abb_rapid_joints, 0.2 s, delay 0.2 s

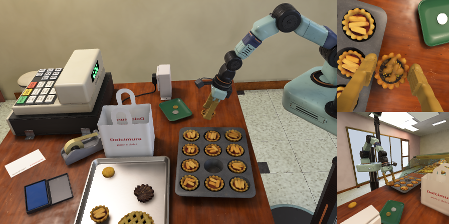R joints -52 48 92 -6 18 9, 321 323 90, 25 26 -93, 74 -67 1, 50. Torso joints 870. Camera -350 971 795, 65 -45 -60, -61 -79 -6
MoveAbsJ [-52.0,48.3,92.3,-5.8,18.4,9.4], vmax, fine, tool0;
g_MoveTo 50.0;
Set_torso [870.4];

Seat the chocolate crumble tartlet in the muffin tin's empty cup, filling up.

MoveAbsJ [-61.6,49.7,88.1,4.8,21.4,-9.0], vmax, fine, tool0;
g_MoveTo 49.0;
